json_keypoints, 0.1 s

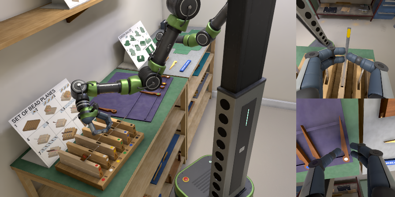R 583 -15 68, 2 -3 -100, 46 -89 3, 22, tips 0 -20 145, 12 19 147, -12 19 146. L 73 689 215, -65 -41 -64, -49 87 -7, 1, tips 0 10 128, 12 -8 130, -12 -8 130. Base. Camera -782 1038 972, 69 -47 -55, -60 -80 -8
{"right": {"points": [581.1, -11.7, 187.7, 573.4, 3.2, 67.1, 592.5, -34.0, 68.5], "thumb": [0.0, -19.8, 145.4], "index": [11.5, 18.9, 146.9], "middle": [-11.5, 19.3, 146.2]}, "left": {"points": [150.5, 738.4, 292.5, 67.9, 698.2, 214.6, 78.1, 680.1, 216.0], "thumb": [0.0, 10.0, 127.9], "index": [11.5, -7.9, 129.9], "middle": [-11.5, -7.9, 130.0]}, "base": [0.0, 0.0, 0.000]}

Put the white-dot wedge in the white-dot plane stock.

{"right": {"points": [581.3, -12.3, 187.6, 573.6, 2.7, 67.0, 592.7, -34.6, 68.4], "thumb": [0.0, -20.4, 146.2], "index": [11.5, 19.4, 146.4], "middle": [-11.5, 19.6, 146.4]}, "left": {"points": [150.1, 738.8, 287.1, 67.1, 699.6, 209.1, 77.0, 681.8, 210.2], "thumb": [0.0, 3.3, 124.5], "index": [11.5, -1.7, 126.6], "middle": [-11.5, -1.9, 126.6]}}
